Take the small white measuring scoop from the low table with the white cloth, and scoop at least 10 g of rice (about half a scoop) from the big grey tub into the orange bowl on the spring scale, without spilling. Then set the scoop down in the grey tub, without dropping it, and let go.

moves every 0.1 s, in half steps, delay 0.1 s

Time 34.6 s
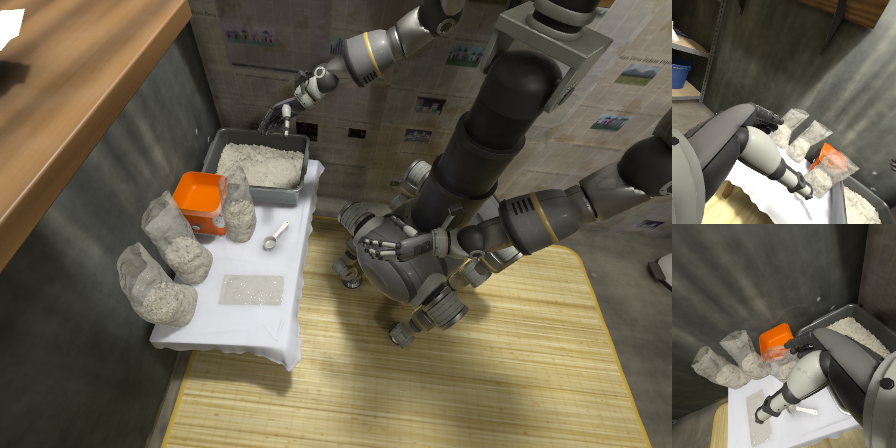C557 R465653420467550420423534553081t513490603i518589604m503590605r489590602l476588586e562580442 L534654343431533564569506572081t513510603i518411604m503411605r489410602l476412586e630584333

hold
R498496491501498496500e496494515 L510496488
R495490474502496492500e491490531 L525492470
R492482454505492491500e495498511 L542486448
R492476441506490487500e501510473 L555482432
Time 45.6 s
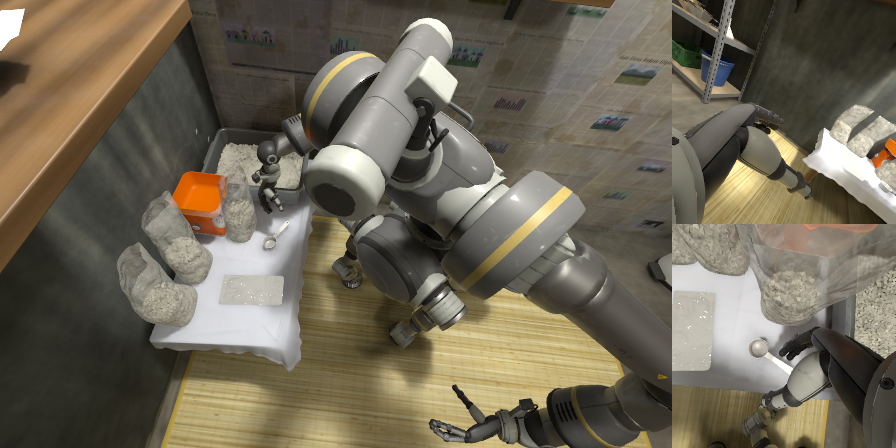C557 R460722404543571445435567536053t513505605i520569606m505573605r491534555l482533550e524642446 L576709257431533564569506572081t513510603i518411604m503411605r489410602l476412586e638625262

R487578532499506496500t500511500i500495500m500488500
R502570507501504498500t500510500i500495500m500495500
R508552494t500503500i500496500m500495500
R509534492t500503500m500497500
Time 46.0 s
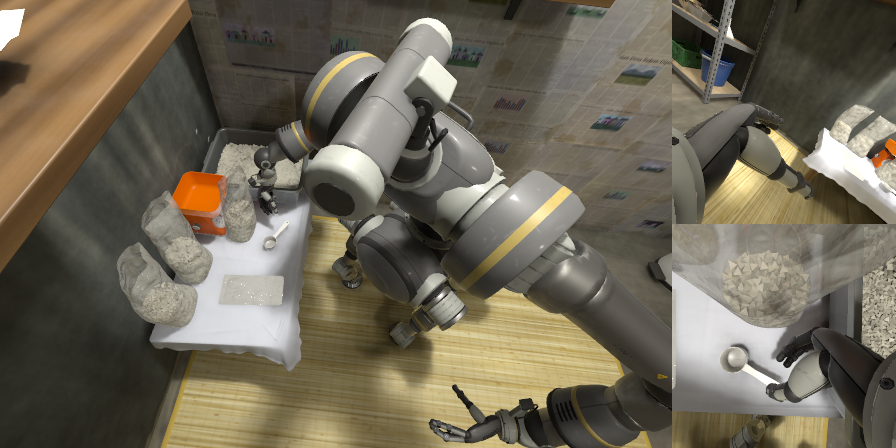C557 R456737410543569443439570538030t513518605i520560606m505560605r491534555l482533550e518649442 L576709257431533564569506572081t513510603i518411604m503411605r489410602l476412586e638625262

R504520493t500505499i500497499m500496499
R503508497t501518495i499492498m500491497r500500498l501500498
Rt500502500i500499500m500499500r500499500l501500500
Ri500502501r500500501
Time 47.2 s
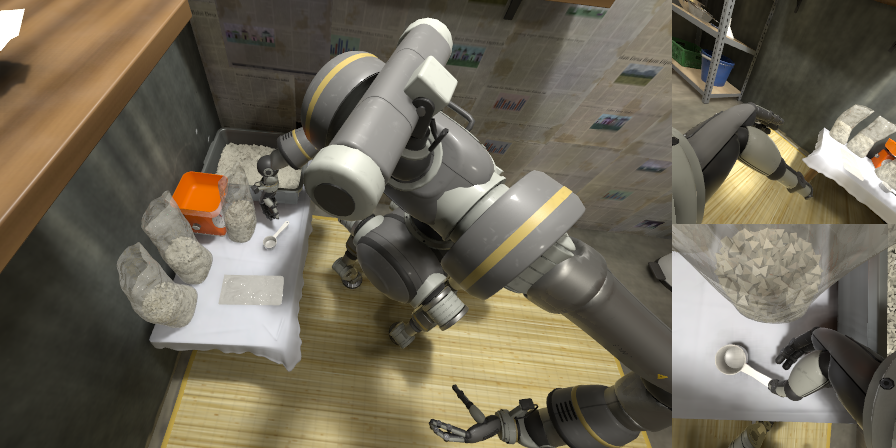C557 R458742409543570443439569539022t513522604i519556606m505557605r492534555l482533550e518651440 L576709257431533564569506572081t513510603i518411604m503411605r489410602l476412586e638625262

R513524489
R517532484
R517532484502502499500
R516532482
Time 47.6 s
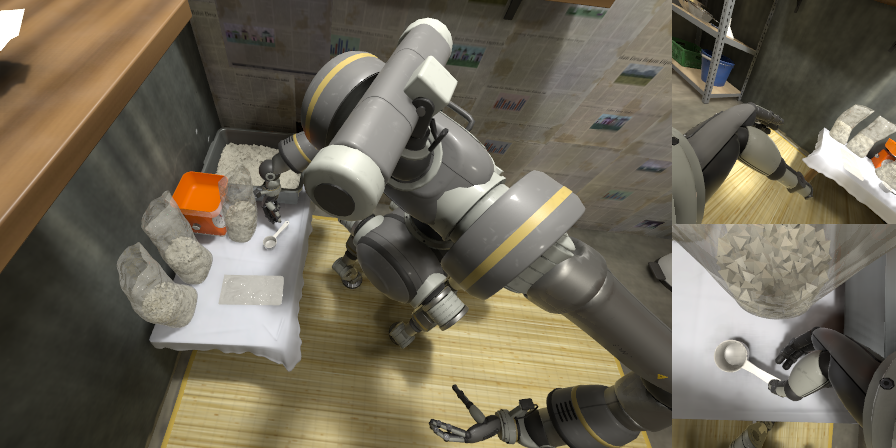C557 R460746407544570443440570539022t513522604i519556606m505557605r492534555l482533550e518654438 L576709257431533564569506572081t513510603i518411604m503411605r489410602l476412586e638625262

R516528482
R515522485
R509516490
hold
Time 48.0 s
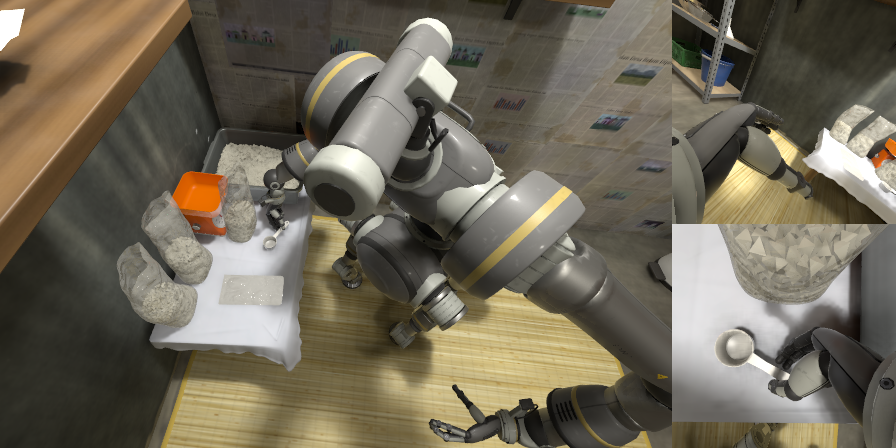C557 R463752404544570443441570540022t513522604i519556606m505557605r492534555l482533550e519657435 L576709257431533564569506572081t513510603i518411604m503411605r489410602l476412586e638625262

R503502497
hold
hold
hold
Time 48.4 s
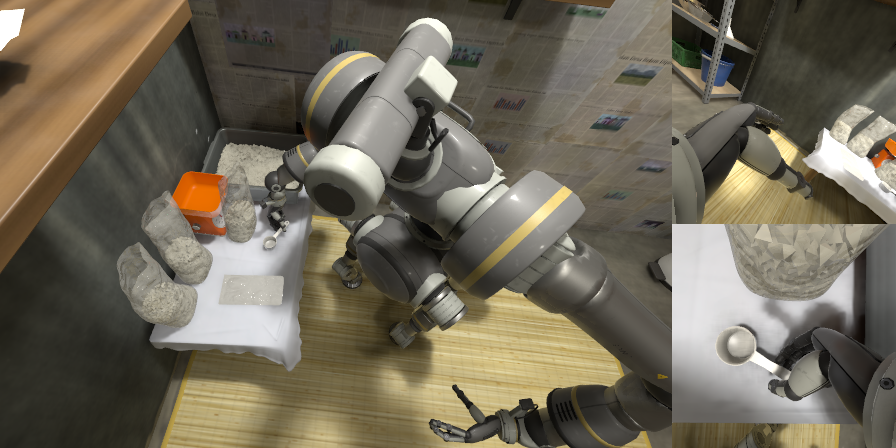C557 R464753403544570443440570540022t513522604i519556606m505556605r492534555l482533550e519657434 L576709257431533564569506572081t513510603i518411604m503411605r489410602l476412586e638625262

hold
hold
Rt500502500i500497500m500499501
R499502502t500505500i500494500m500496500
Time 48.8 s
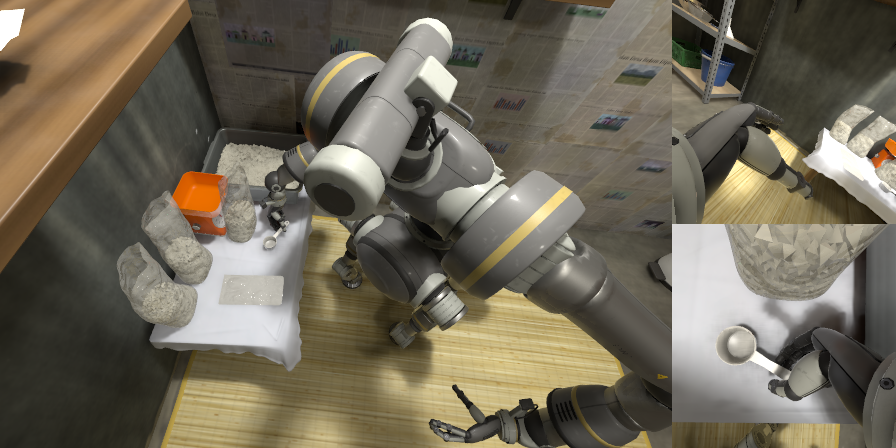C557 R464753403544570443440570540022t513522604i519556606m505556605r492534555l482533550e519657434 L576709257431533564569506572081t513510603i518411604m503411605r489410602l476412586e638625262

Rt500505500m500495500
Rt500505500i500494500m500494500
R500498500t500504500i500494500m500495500
R500496500t500504500i500494500m500495500
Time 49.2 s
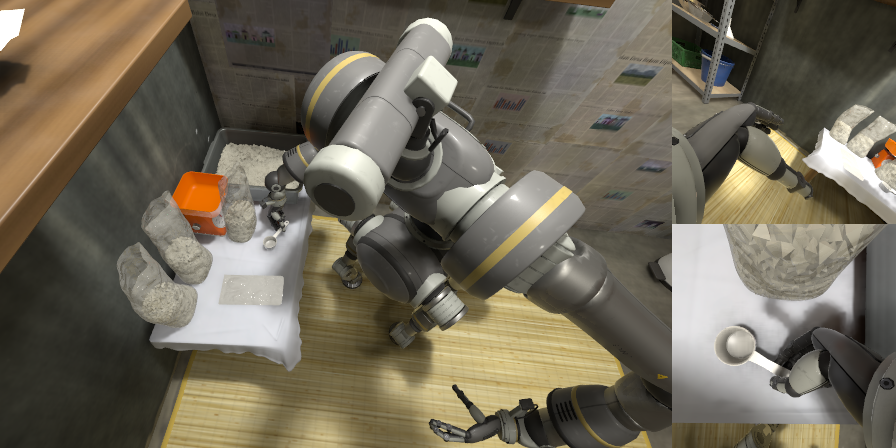C557 R464754403544570443441570540011t513527604i520550606m505551605r492534555l482533550e519657434 L576709257431533564569506572081t513510603i518411604m503411605r489410602l476412586e638625262

R500494500t500504500i500493500m500495500
R500492500t500505500m500495500
R500490500t500505500m500495500
R500488500
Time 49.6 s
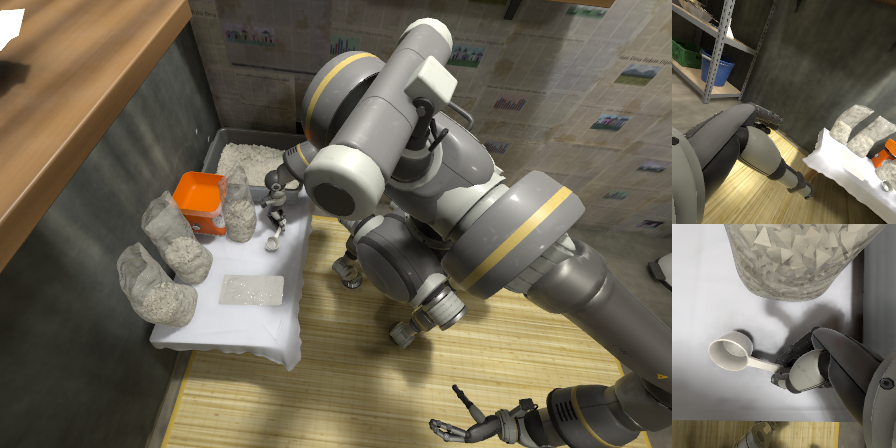C557 R464752403544570443441570540000t513531605i520544606m505545606r492534555l482533550e520657435 L576709257431533564569506572081t513510603i518411604m503411605r489410602l476412586e638625262

R498486499t502515494i498490496m499494496r500500499l500500499
R498482499t504529484i495482492m499487491r500500497l500500498
R500476500t506538473i493477487m498483487l501500498
R500470500t506536475m499485489l501500498
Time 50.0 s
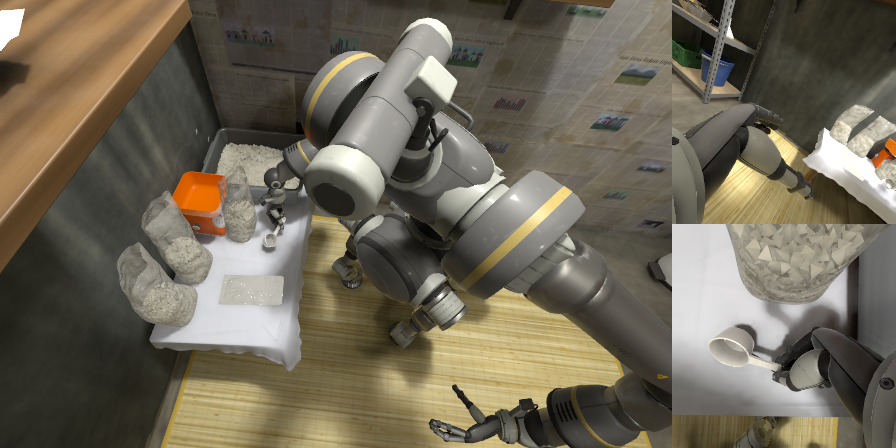C557 R464749403544570443441570540000t513539602i520540605m504539603r492534554l482533549e520655436 L576709257431533564569506572081t513510603i518411604m503411605r489410602l476412586e638625262

R500468500i493482489m499487491r500500498l501501498
R500470500t504523485i495486492m499490494r500500498
R500476500t503517491i497490495m500494497r500500498l500500498
R500482500t501510495i497494497m500497499r500500498l500500498
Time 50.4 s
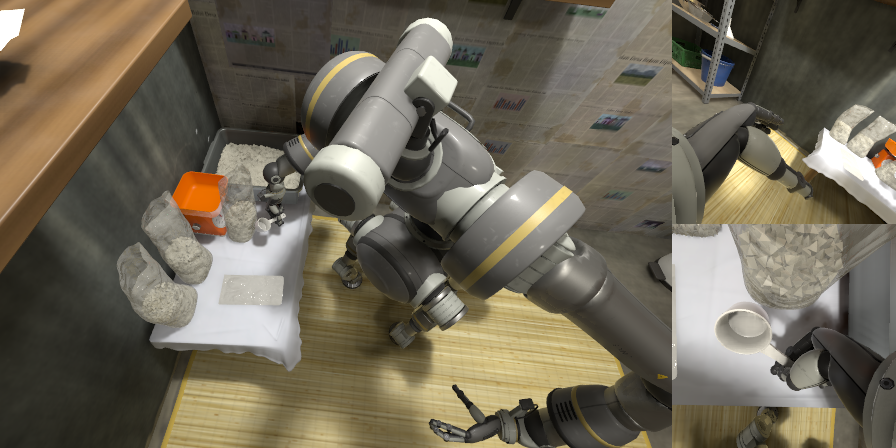C557 R464742403544570444440570540000t513542601i520538604m505538601r492534551l482534546e522652439 L576709257431533564569506572081t513510603i518411604m503411605r489410602l476412586e638625262

Rr500500498
Rt503511495r500500498l500500498
Ri498490496r500501498
Rl500501498
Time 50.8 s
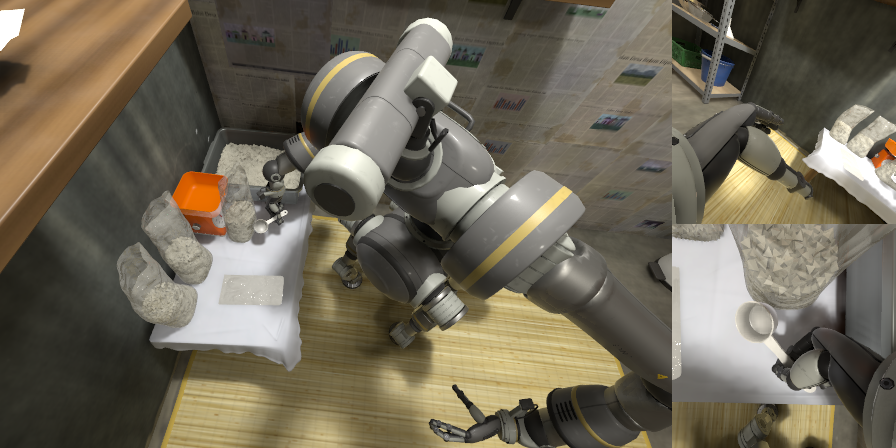C557 R464740403544570443441570540000t513541601i519542605m505538602r492534549l482534544e523651440 L576709257431533564569506572081t513510603i518411604m503411605r489410602l476412586e638625262

Rl500501499
Rr500501499
Ri499486494l500501500
Rt502513494i499485494m500496498
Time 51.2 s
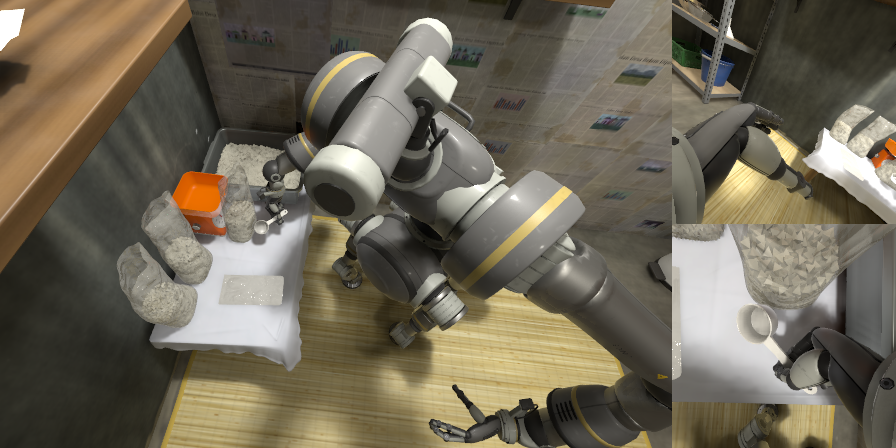C557 R464741403544570443441570540000t513540602i517544606m505537602r492535548l482534543e523651440 L576709257431533564569506572081t513510603i518411604m503411605r489410602l476412586e638625262

Rt502514493r500501499
Rt502515492
Rt501518491i495487494m498495497
Rm498494497
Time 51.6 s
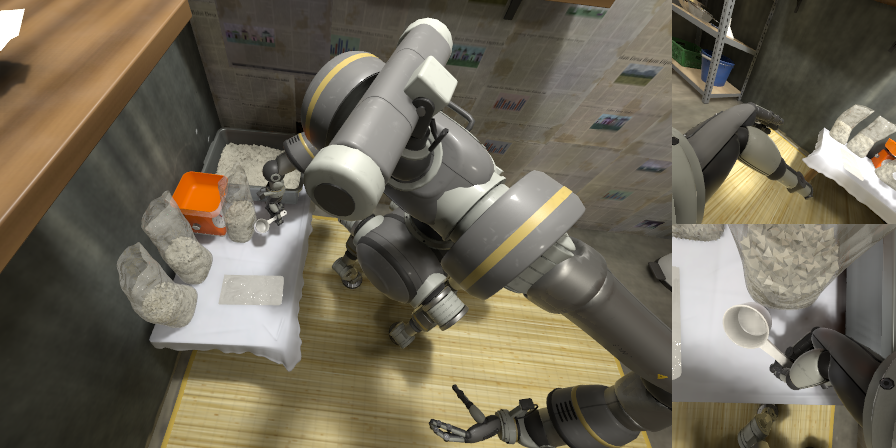C557 R464741403544570443441570540000t515540602i522540605m506538602r492536547l482535543e523651440 L576709257431533564569506572081t513510603i518411604m503411605r489410602l476412586e638625262

Rt501518491
hold
Rt502518490i494488494
hold
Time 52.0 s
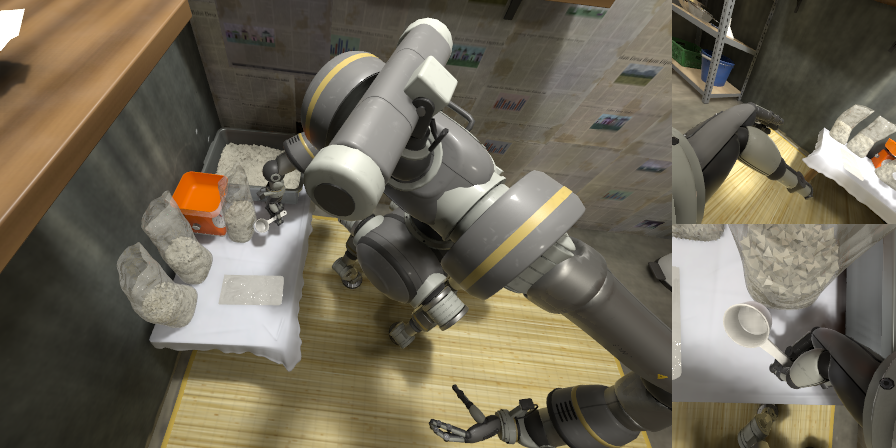C557 R464741403544570443441570540000t515541602i522540605m506538603r492536547l482535543e523651440 L576709257431533564569506572081t513510603i518411604m503411605r489410602l476412586e638625262

hold
Ri495486493
hold
hold
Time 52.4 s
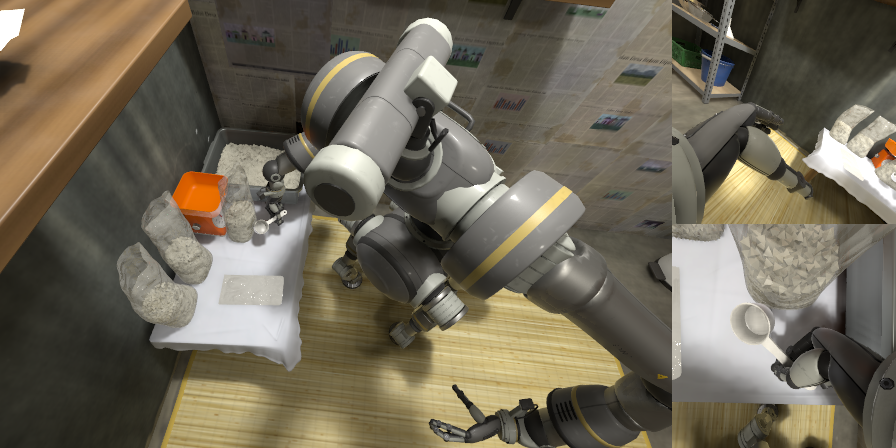C557 R464741403544570443441570540000t515541602i520542606m506537603r492536547l482535543e523651440 L576709257431533564569506572081t513510603i518411604m503411605r489410602l476412586e638625262

Rt503518490
hold
hold
hold
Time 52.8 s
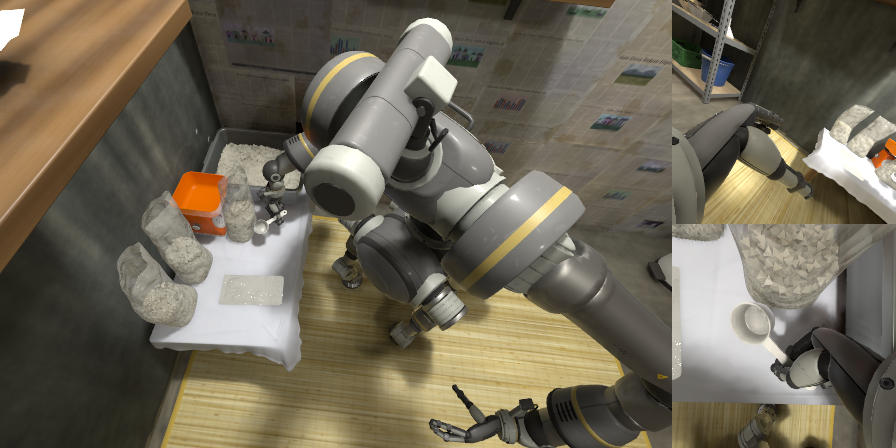C557 R464741403544570443441570540000t515541602i521541605m506537603r492536547l482535543e523651440 L576709257431533564569506572081t513510603i518411604m503411605r489410602l476412586e638625262

R508506488499496496500t504519490
R514516473499494489500i495485493
R517524461500492485500
R520528458500490485500
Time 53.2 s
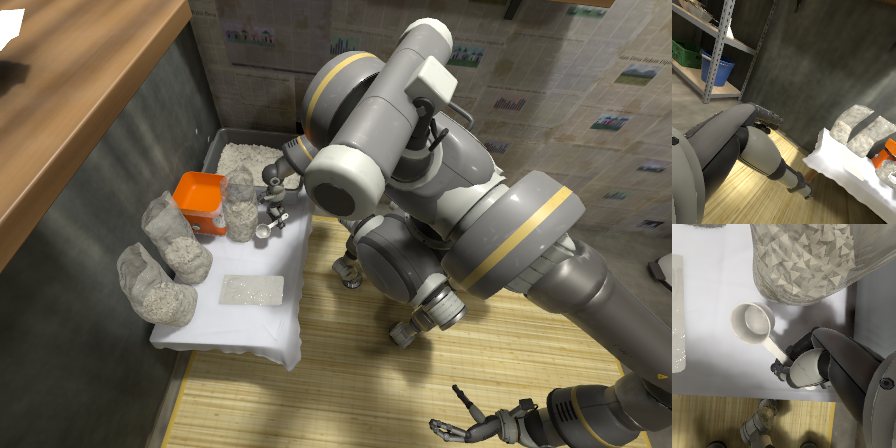C557 R466743399549567444443573538000t515541602i520542606m506537603r492536547l482535543e521652439 L576709257431533564569506572081t513510603i518411604m503411605r489410602l476412586e638625262

R520530460500490485500
R519530464501492488500
R513530470501494490500i495484492
R511528476500496492500
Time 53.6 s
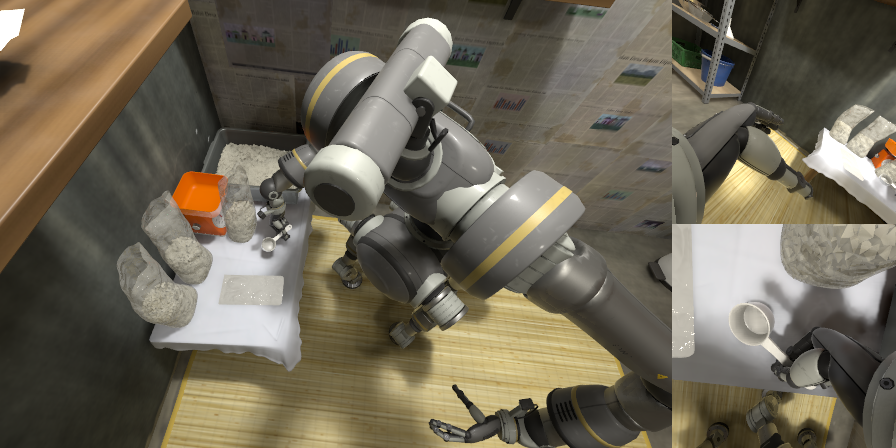C557 R471749391559562448448578535000t514541602i520542606m505537603r492536547l482535543e517658434 L576709257431533564569506572081t513510603i518411604m503411605r489410602l476412586e638625262

R507522483500498494500t505519489
R505514491
R501506496501498498500
hold
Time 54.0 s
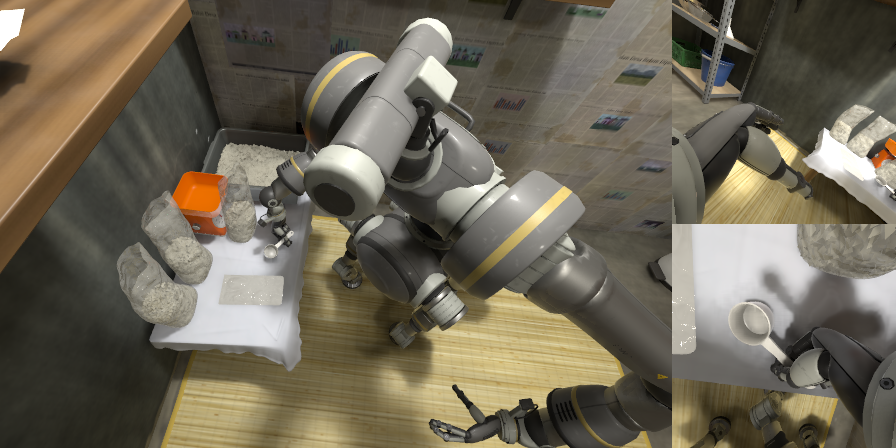C557 R472753388562560449451580534000t515541602i521541605m505537603r492536547l482535543e514661431 L576709257431533564569506572081t513510603i518411604m503411605r489410602l476412586e638625262

R500500500500500500500
Rt506519489
hold
hold
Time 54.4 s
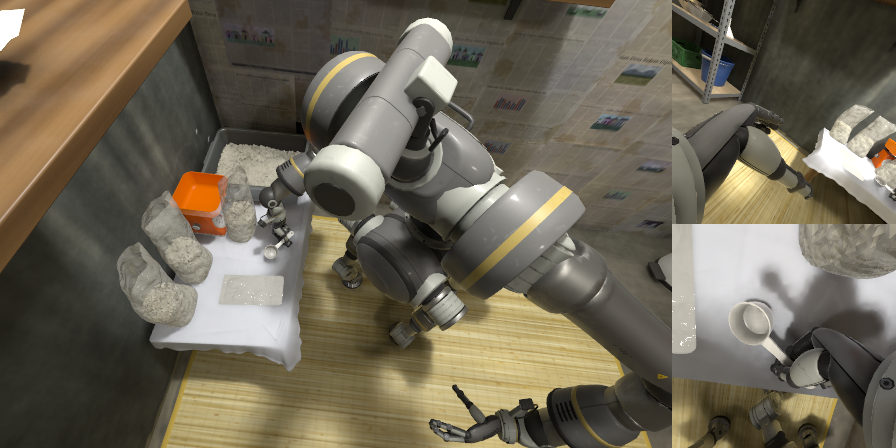C557 R472753388562560449451580534000t515541602i521541605m505537603r492536547l482535543e514661431 L576709257431533564569506572081t513510603i518411604m503411605r489410602l476412586e638625262

R499500502t505515493i496488495m499495498
R499502502500502500500t502505498i498496499m499498499
R499502504499502502500t500499500i500499500m500501500
R497500503499504502500
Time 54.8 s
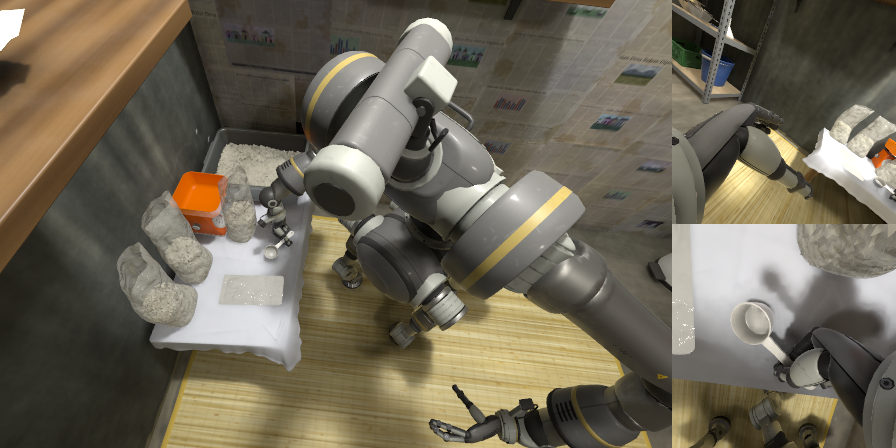C557 R472753388562560449451580534000t514540603i518545606m505536603r492536547l482535543e514661431 L576709257431533564569506572081t513510603i518411604m503411605r489410602l476412586e638625262

R493500509499508504500i501498499m501502500
R488500511496510505500t500499500i501501500m501502501
R485500516496514507500t500498500i500502500m501504501
R482500518493518509500t499492501i500504499m501510502r500499502l500499502
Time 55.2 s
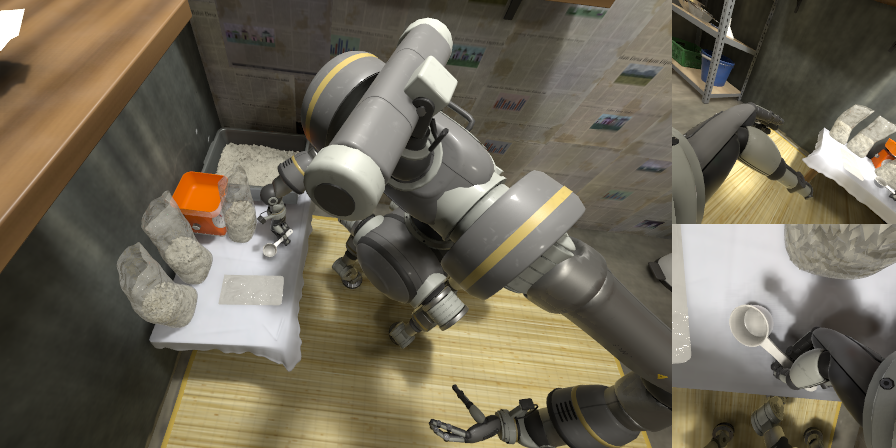C557 R470753390557561444451579536000t515539603i521544606m506538602r492536547l482535543e516661431 L576709257431533564569506572081t513510603i518411604m503411605r489410602l476412586e638625262

R484502520493520509500t499487502i499506499m501515502r500499503
R484500520496518507500t498483502i501511500m500517503r500497504l501498505
R484492520498512506500i500510500r500499505l500500503
R484482520t499494500l500500503
